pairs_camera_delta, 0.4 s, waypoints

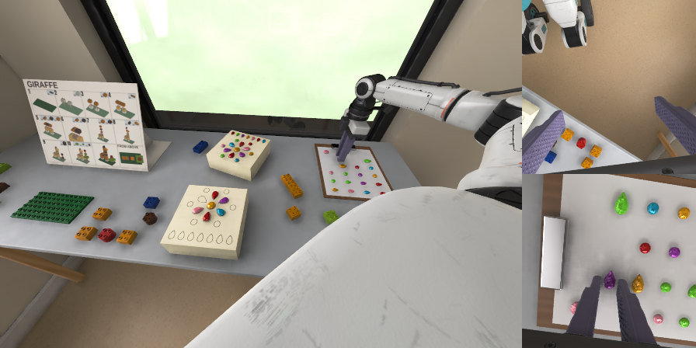R 315 -72 689, 0 70 72, -11 71 -69, 23. L -397 146 96, 0 70 72, -80 44 -42, 128. Base. Head -37 46. Camera 469, 0 -70 -72

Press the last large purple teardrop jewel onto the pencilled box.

R: position x=+0 y=+4 z=+4 rotation rx=+0.1 ry=+0.1 rz=+0.0 grip=-23 | L: position x=+0 y=+0 z=+1 | base forward=+0 left=+0 turn_left=+0.0 | head pan=+0.1 tilt=+0.0
